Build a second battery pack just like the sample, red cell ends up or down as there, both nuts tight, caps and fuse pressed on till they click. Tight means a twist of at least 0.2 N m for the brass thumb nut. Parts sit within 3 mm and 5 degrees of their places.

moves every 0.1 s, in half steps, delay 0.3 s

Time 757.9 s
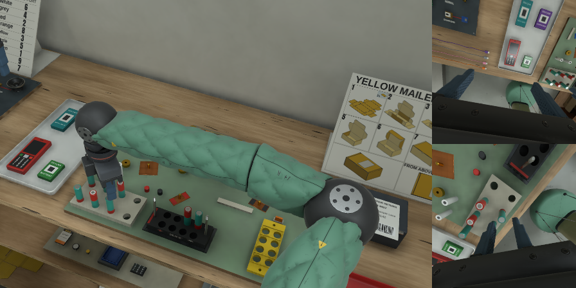C544 R447697407500600500545500411032e559632345 L371648460500600500594500466110e284646385

hold
hold
R500510500
R502522499
R502522499
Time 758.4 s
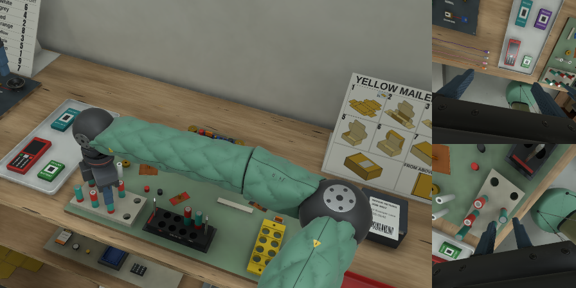C544 R446701407500600500545500411032e557635347 L371648459500600500594500466110e284646385

R501516497
hold
R501500497
R501498497500500500468
R501498497
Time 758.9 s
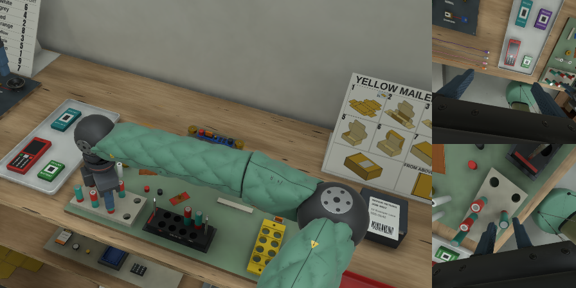C544 R446706407500600500545500411032e557637347 L371648460500600500594500466110e284646385

hold
hold
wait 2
R501474497
R501448497e493478499
R507422495e495464493
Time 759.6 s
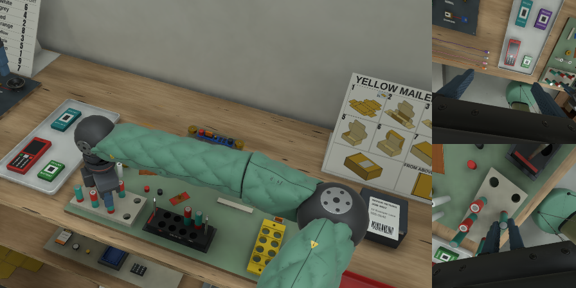C544 R446706407500600500545500411016e557638348 L371648460500600500594500466110e284646385

R517408495
R538404492
R559412490
R581436486
R596460484e556496449
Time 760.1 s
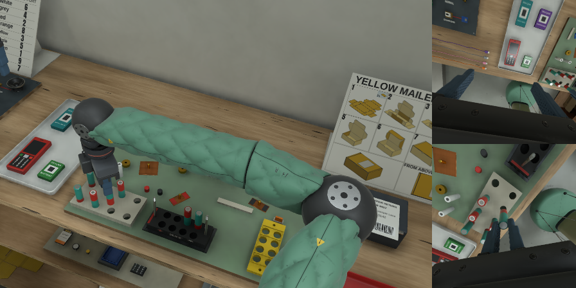C544 R448692407500600500545500411016e558630345 L371647459500600500594500466110e284646385

R603486481e560508448
R604504483e561524450
R596530485e558534453
R583554486
R559570490
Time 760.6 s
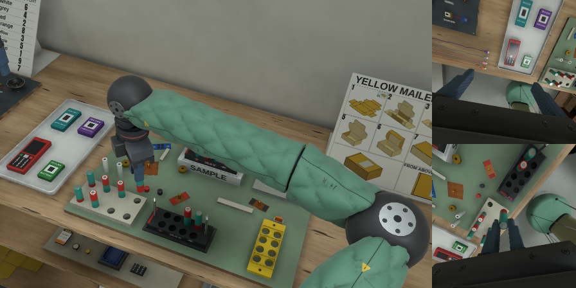C544 R469678404500600500545500411016e573625330 L371648459500600500594500466110e284646385

R533576495
R514566496
R503544497
R501520497
R503502497
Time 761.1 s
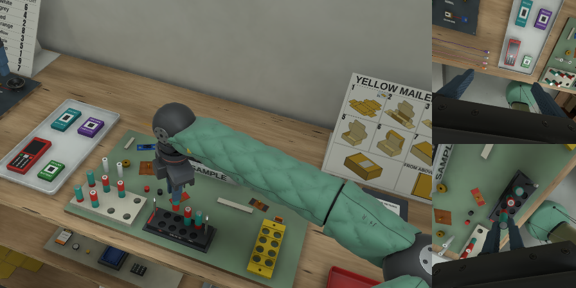C544 R488693401500600500545500411016e585636320 L371648459500600500594500466110e284646385

hold
hold
R501502497e496502506
R501508497
R499510498
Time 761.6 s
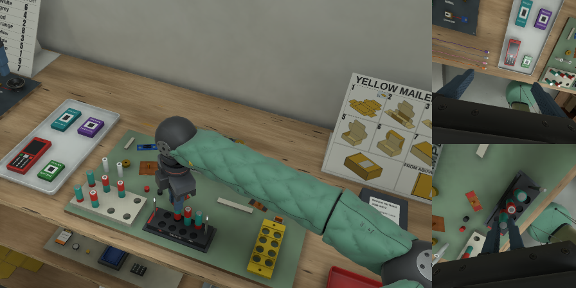C544 R489699401500600500545500411016e586639320 L371648459500600500594500466110e284646385

R499512498503500501500
R501512497
R503508497
R501504497
hold
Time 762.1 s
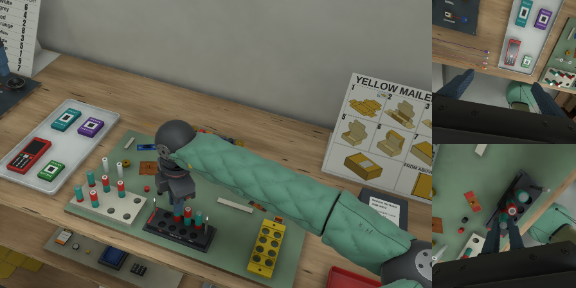C544 R489702401500600500545500411016e586640320 L371648460500600500594500466110e284646385

hold
hold
R501498497500500500514
R501498497500500500505
hold
hold
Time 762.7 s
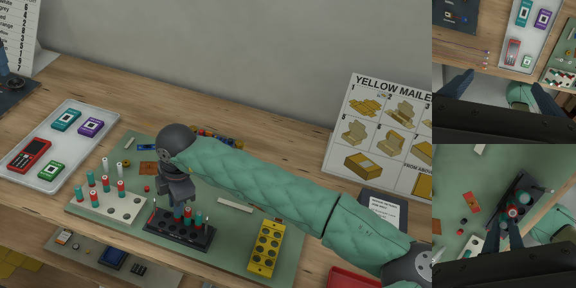C544 R489703401500600501545501411016e587641320 L371648460500600500594500466110e284646385

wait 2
R501474497
R494454501
R469444514
R440452528500500500511e446476556
R416468538e431480572
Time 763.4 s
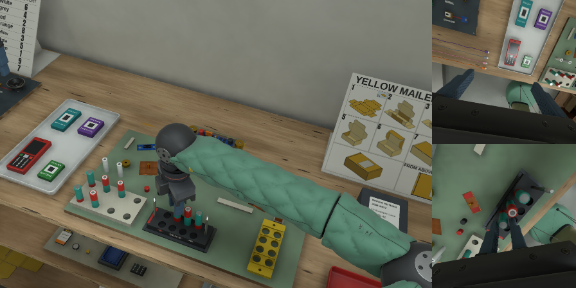C544 R489702401500600500545501411021e586640320 L371648460500600500594500466110e284646385

R408484544e422492577
R408496544e418502577
R410502544e418504573
R416514539
R429524533
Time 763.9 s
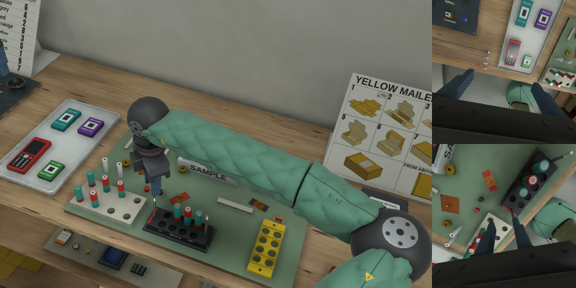C544 R472692409500600500545500411032e573633333 L371648460500600500594500466110e284646385

R456532519
R482532508
R498520501
R501504497500500500500
hold
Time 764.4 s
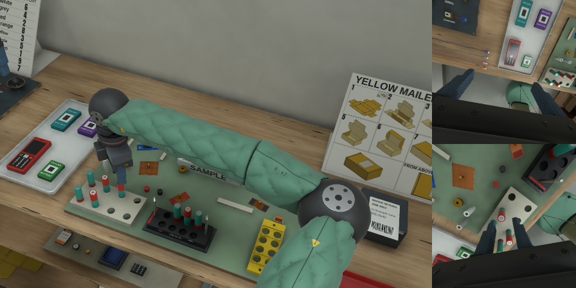C544 R452698419500600500545500411032e556635347 L371648460500600500594500465110e284646385

hold
R501510497
R501524497
R501526497
R501518497
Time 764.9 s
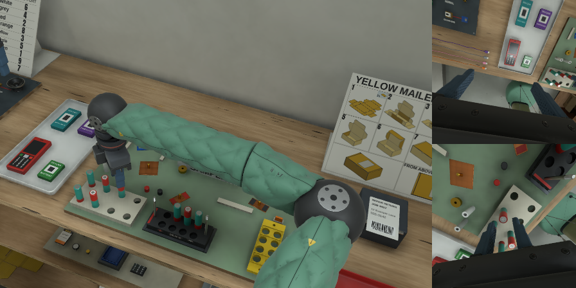C544 R451700420500600500545500411032e556637348 L371648459500600500594500466110e284646385

hold
hold
R499496498500500500468
hold
R502498499
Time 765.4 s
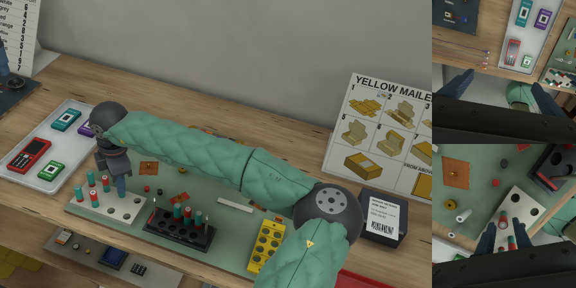C544 R451706420500600500545500411032e556640349 L371648460500600500594500466110e284646385

hold
hold
hold
R501476497
R501452497
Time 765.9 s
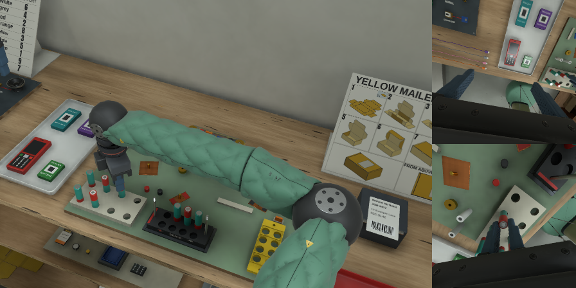C544 R451706420500600500545500411016e556640349 L371648459500600500594500466110e284646385

R505424496
R511410491e498458490
R525404483
R542410475
R564432466
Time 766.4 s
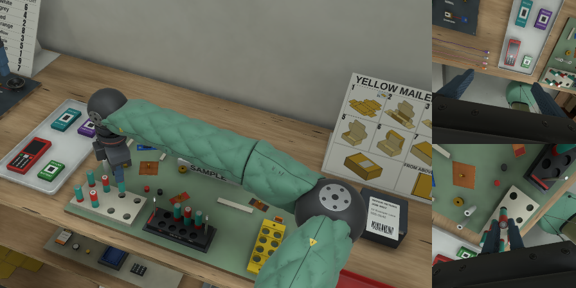C544 R452695420500600500545500411016e556636348 L371648460500600500594500466110e284646385

R581456456
R590480450
R588498451e563510444
R576530458
R556560469
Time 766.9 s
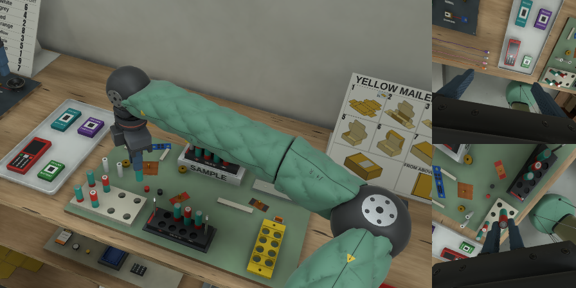C544 R467677411500600500545500411016e567627337 L371648459500600500594500466110e284646385

R530578483
R510578493
R503566497e497534514
R501540497
R500518496
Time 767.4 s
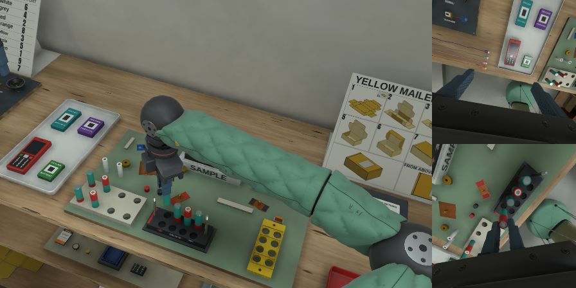C544 R482691404500600500545500411016e581633325 L371648459500600500594500466110e284646385

hold
hold
hold
R499502498
R499508498
